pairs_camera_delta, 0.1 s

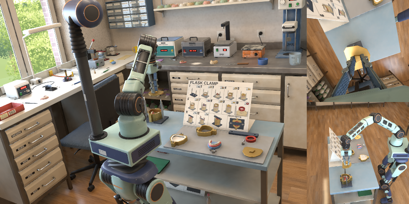R 8 -84 2041, 13 93 35, -58 36 -73, 22. Base. Camera 893, -13 -92 -36

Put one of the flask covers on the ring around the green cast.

position x=-20 y=-2 z=+29 rotation rx=+0.0 ry=-4.8 rz=-1.7 grip=-9 | base forward=+0 left=+0 turn_left=+0.0
